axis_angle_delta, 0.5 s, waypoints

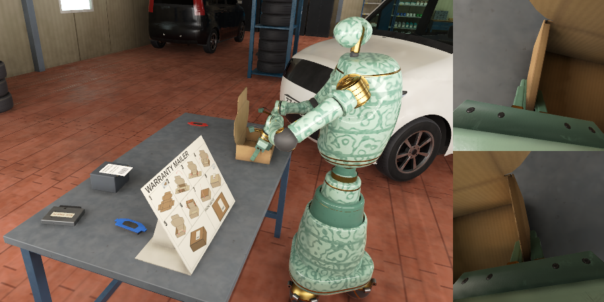R 455 -149 828, 45 1 -89, 3 -100 0, 9. L 447 101 824, 43 2 -90, 2 -100 -1, 9. Base. Camera 202 1614 1571, 22 -88 -43, -96 -26 4

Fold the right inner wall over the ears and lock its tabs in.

right position: -0.1 0.0 -1.1; rotation: -0.61 -0.77 -0.21 0.8; gripper: 0.7
left position: -0.1 0.0 -0.3; rotation: 0.96 -0.07 -0.28 0.5; gripper: 0.6
base: 0.0 0.0 0.0
